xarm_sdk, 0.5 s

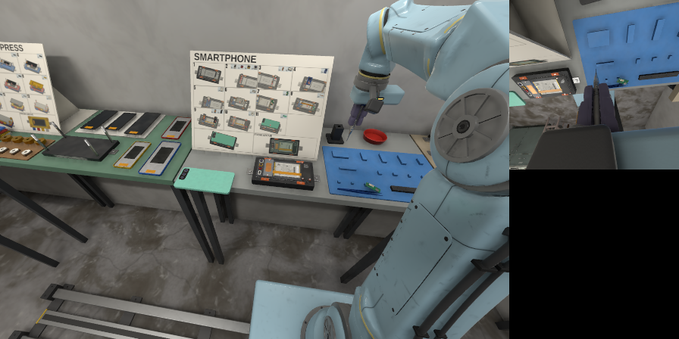R 495 -3 156, 0 0 -100, 9 -100 0, 7. Base. Head 8 46. Camera 20 196 427, 69 10 -72, 14 -99 0
arm.set_servo_cartesian([495.2, -2.8, 156.4, 179.7, 0.1, 4.9])
arm.set_gripper_position(82)
base.move(0.0, 0.0, 0.0)
head.move(8.1, 46.0)

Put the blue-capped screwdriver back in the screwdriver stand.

arm.set_servo_cartesian([612.6, -13.8, 143.9, 179.8, -0.3, 0.3])
arm.set_gripper_position(0)
base.move(0.0, -0.1, 0.0)
